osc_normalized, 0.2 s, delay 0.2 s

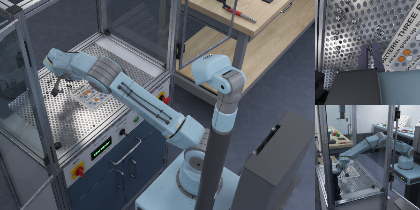R 761 -29 833, 24 -38 -90, -84 -55 1, 11. Base. Camera -320 782 2100, 41 -54 -73, -78 -63 3

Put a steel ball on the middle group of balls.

[-0.005, -0.001, -0.018, 0.000, 0.000, 0.000, 0.76, 0.000, 0.000, 0.000]
